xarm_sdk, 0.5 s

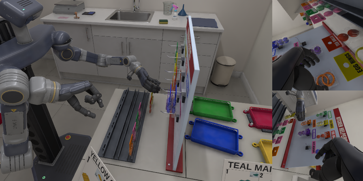R 497 -319 383, 60 0 -80, 30 93 23, 16, tips 15 25 125, 15 68 126, 7 44 74, -10 41 66, -21 39 60. L 666 147 163, 93 0 -36, 1 100 2, 63, tips 15 -8 125, 21 -86 125, 4 -85 125, -12 -87 122, -27 -88 109. Base. Camera 705 -726 788, -15 78 -60, 98 18 0
right.set_servo_cartesian([496.8, -319.1, 382.8, 164.2, 34.1, 153.0])
right.set_gripper_position(143)
right.move_thumb(15.0, 24.7, 124.9)
right.move_index(15.5, 68.0, 125.7)
right.move_middle(6.7, 43.6, 74.2)
right.move_ring(-9.9, 40.5, 66.1)
right.move_little(-21.3, 39.0, 59.8)
left.set_servo_cartesian([665.6, 147.2, 163.2, 176.8, 69.0, 176.4])
left.set_gripper_position(557)
left.move_thumb(14.7, -7.6, 124.6)
left.move_index(21.2, -85.7, 125.2)
left.move_middle(3.6, -85.3, 125.2)
left.move_ring(-12.3, -86.7, 122.0)
left.move_little(-27.0, -88.3, 109.2)
base.move(0.0, 0.0, 0.0)

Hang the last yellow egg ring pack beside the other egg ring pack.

right.set_servo_cartesian([496.7, -318.8, 382.9, 164.1, 34.1, 153.0])
right.set_gripper_position(141)
right.move_thumb(15.0, 24.3, 124.9)
right.move_index(15.3, 68.1, 125.8)
right.move_middle(6.6, 43.6, 74.3)
right.move_little(-20.9, 39.1, 59.5)
left.set_servo_cartesian([596.4, 172.8, 99.7, 179.2, 64.2, 174.3])
left.set_gripper_position(558)
left.move_thumb(14.8, -6.9, 124.7)
left.move_index(21.2, -85.9, 125.2)
left.move_middle(3.6, -85.5, 125.3)
left.move_ring(-12.3, -86.9, 122.0)
